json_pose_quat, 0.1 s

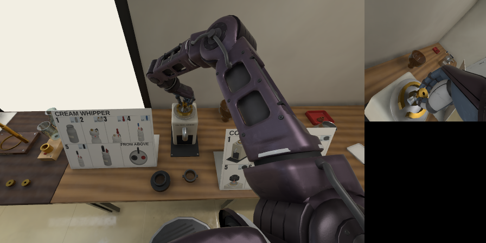R 558 -216 263, 1 0 -100, -16 -99 0, 15, tips 12 25 104, 20 52 105, 5 53 105, -8 35 47, -18 35 43. Base. Head -22 51. Camera 123 -30 724, 58 -23 -78, -37 -93 0
{"arm": {"position": [0.558, -0.216, 0.263], "rotation": [0.001, 0.997, -0.081, 0.003], "gripper": 0.015, "thumb": [0.012, 0.025, 0.104], "index": [0.020, 0.052, 0.105], "middle": [0.005, 0.053, 0.105], "ring": [-0.008, 0.035, 0.047], "little": [-0.018, 0.035, 0.043]}, "base": [0.000, 0.000, 0.000], "head": [-0.381, 0.894]}

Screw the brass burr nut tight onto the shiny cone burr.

{"arm": {"rotation": [0.001, 0.997, -0.078, 0.002], "gripper": 0.000, "thumb": [0.014, 0.040, 0.099], "index": [0.018, 0.045, 0.103], "middle": [0.005, 0.046, 0.102], "ring": [-0.008, 0.036, 0.047], "little": [-0.018, 0.034, 0.043]}}
